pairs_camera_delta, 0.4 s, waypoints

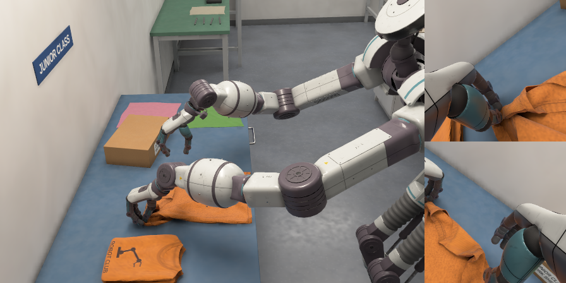R -138 35 1805, 5 86 50, -100 6 0, 50, tips 21 23 153, 30 93 155, 6 93 154. L -245 271 1649, -4 85 52, 99 12 -12, 0, tips 23 -52 153, 31 -70 154, 6 -61 154. Base. Camera 1892, -4 -86 -51

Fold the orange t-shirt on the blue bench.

R: position x=-48 y=-9 z=+36 rotation rx=+0.3 ry=+2.1 rz=+1.7 grip=+1 thumb thumb_x=+0 thumb_y=+0 thumb_z=+0 index index_x=+0 index_y=+0 index_z=+0 middle middle_x=+0 middle_y=+0 middle_z=+0 | L: position x=+0 y=+0 z=+0 grip=+1 thumb thumb_x=+2 thumb_y=-24 thumb_z=-11 index index_x=-1 index_y=+15 index_z=-6 middle middle_x=+1 middle_y=+8 middle_z=-4 | base forward=+0 left=+0 turn_left=+0.0
